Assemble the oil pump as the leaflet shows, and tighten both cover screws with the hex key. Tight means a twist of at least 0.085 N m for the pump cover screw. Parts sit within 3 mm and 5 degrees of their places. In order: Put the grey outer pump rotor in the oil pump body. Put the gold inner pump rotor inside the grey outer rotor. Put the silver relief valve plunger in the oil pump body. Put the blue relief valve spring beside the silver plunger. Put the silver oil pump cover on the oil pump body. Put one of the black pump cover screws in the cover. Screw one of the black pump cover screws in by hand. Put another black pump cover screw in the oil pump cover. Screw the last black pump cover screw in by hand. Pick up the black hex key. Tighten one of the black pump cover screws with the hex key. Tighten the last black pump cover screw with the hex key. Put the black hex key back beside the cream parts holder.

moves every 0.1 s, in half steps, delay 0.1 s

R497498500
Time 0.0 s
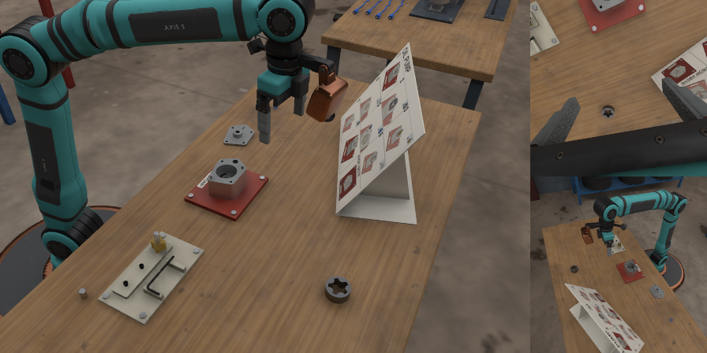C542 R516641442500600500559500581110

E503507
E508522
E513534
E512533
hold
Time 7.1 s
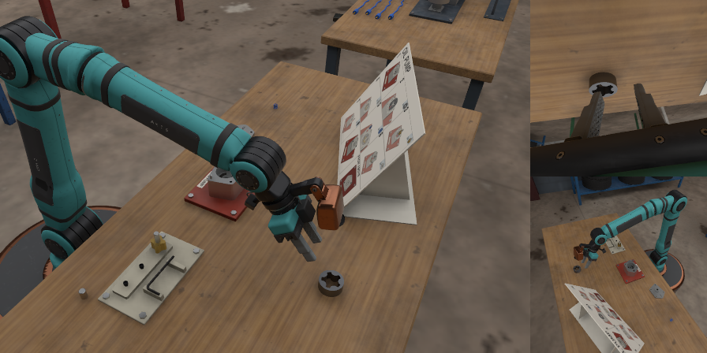C542 R532693409550585484530500595041

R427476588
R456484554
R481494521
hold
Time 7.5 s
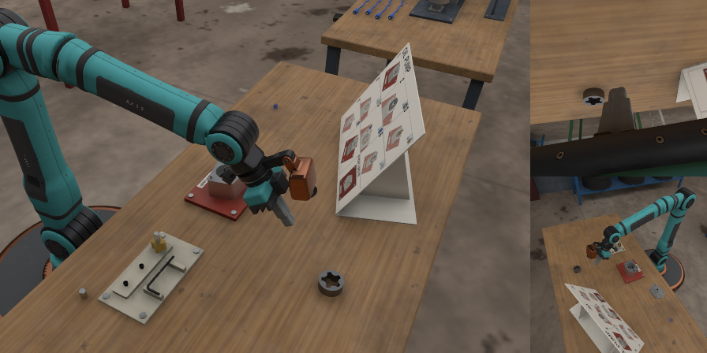C542 R522690422551585484530501595000

hold
R499496498500500500540
R509496489500500500540
R519496475500500500540
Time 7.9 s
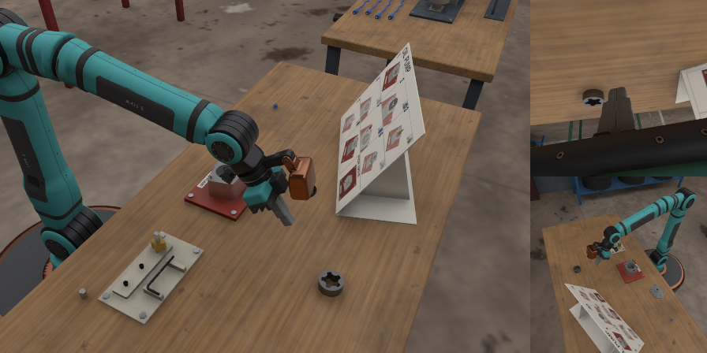C542 R521690422550585484530500595010

R533494458500500500540
R545492442500500500532
R556490426
R566488415
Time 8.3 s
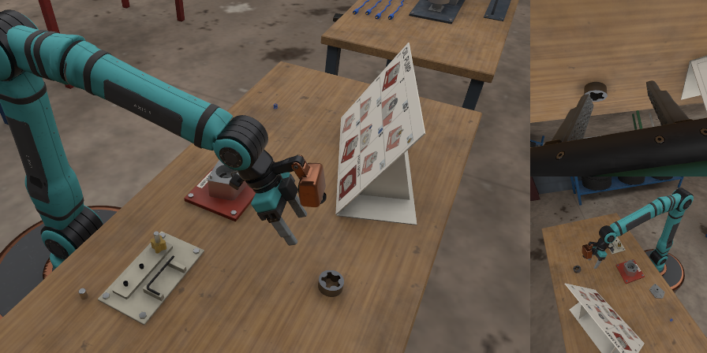C542 R527689416550585484530500595072

R570492409
R571496411
R562508422
R549518436
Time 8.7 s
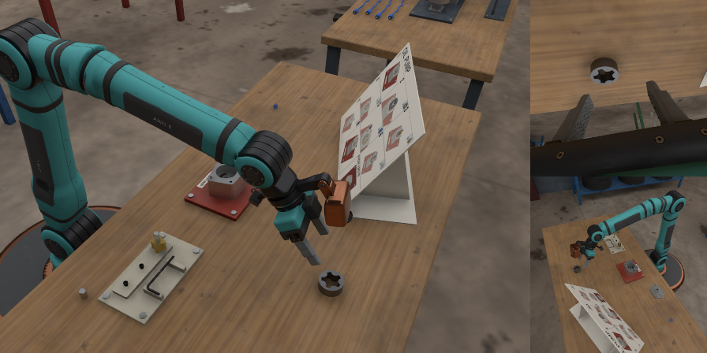C542 R536688404550585484530500595072

R531528459
R516528478
R506522492
R499512498
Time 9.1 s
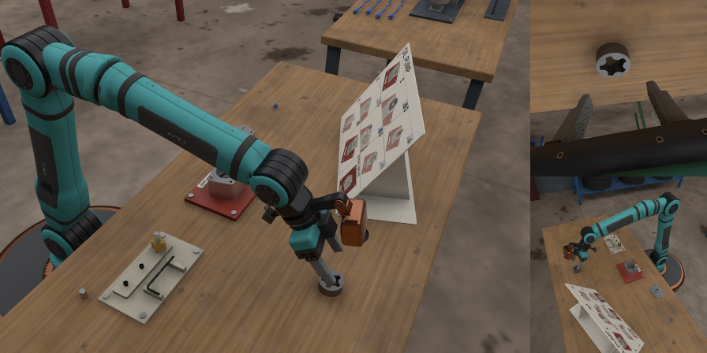C542 R543693395550585484530500595072

hold
hold
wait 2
R498512501
R498528501
